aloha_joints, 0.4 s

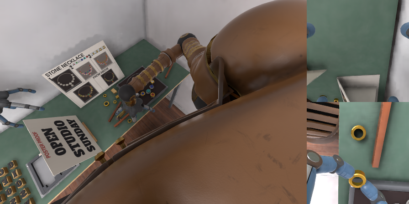R joints 46 67 -121 138 52 -89 132, 357 -91 53, 0 0 -100, 84 -54 0, 23, tips 0 -21 162, 126 0 172, -1 21 161, -126 0 173. L joints 60 72 -84 84 82 -88 -111, 737 419 167, 2 -20 -98, 68 72 -14, 190, tips 0 105 179, 105 0 179, 0 -105 179, -105 0 179. Torso joints 450. Base. Camera 83 -34 811, 31 -25 -92, -61 -79 0
[1.051, 1.260, -1.470, 1.458, 1.431, -1.531, -1.938, 0.97, 0.000, 0.105, 0.179, 0.105, 0.000, 0.179, 0.000, -0.105, 0.179, -0.105, 0.000, 0.179, 0.804, 1.163, -2.112, 2.409, 0.900, -1.545, 2.304, 0.12, 0.000, -0.021, 0.162, 0.126, 0.000, 0.172, -0.001, 0.021, 0.161, -0.126, 0.000, 0.173, 0.450, 0.000, 0.000, 0.000]

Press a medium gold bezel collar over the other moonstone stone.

[1.051, 1.260, -1.470, 1.457, 1.430, -1.531, -1.939, 0.97, 0.000, 0.105, 0.179, 0.105, 0.000, 0.179, 0.000, -0.105, 0.179, -0.105, 0.000, 0.179, 0.939, 1.204, -2.029, 2.339, 0.995, -1.524, 2.325, 0.04, 0.000, -0.014, 0.157, 0.119, 0.000, 0.176, 0.000, 0.009, 0.154, -0.121, 0.000, 0.175, 0.451, 0.000, 0.000, 0.000]
